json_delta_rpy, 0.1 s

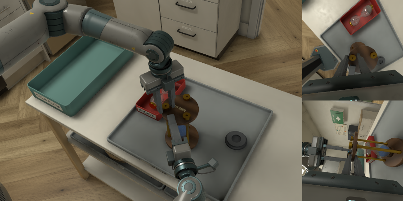R 611 166 183, 37 93 0, -1 0 -100, 10. L 622 214 202, 0 0 -100, 100 -8 0, 35. Base. Camera 309 -376 1015, 27 60 -76, 84 -52 -11

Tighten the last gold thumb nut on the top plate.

{"right": {"grip": 0.00}, "left": {"rotation": {"roll": 0.0, "pitch": 0.0, "yaw": 12.3}}}
